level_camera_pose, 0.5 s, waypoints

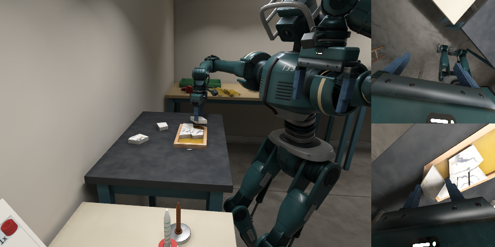R 69 370 1126, 0 100 0, -40 0 -92, 60. L 312 136 544, 0 100 0, -37 0 93, 110. Base. Camera 444, 0 34 94, 100 -1 0
R517592532500600500460500408060 L578534386500600500463500593110 B500500500

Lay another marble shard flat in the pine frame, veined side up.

R519594526500600499424500435056
